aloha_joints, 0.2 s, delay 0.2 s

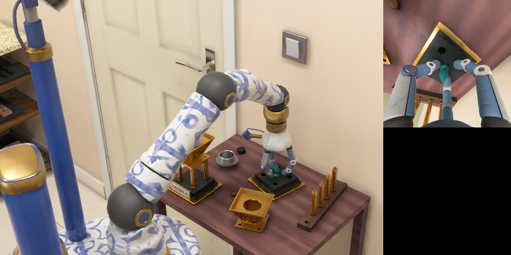R joints -16 48 13 78 -14 56 14, 568 218 48, 0 -4 -100, 94 34 -1, 32, tips 0 -24 146, 20 12 147, -21 12 147. Torso joints 498. Camera -175 -1080 1171, 29 79 -54, 92 -38 -5
[-0.278, 0.840, 0.232, 1.368, -0.253, 0.978, 0.236, 0.22, 0.000, -0.024, 0.146, 0.020, 0.012, 0.147, -0.021, 0.012, 0.147, 0.498]

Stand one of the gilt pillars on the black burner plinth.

[-0.279, 0.765, 0.221, 1.468, -0.261, 0.894, 0.271, 0.23, 0.000, -0.024, 0.147, 0.021, 0.012, 0.147, -0.021, 0.012, 0.147, 0.498]
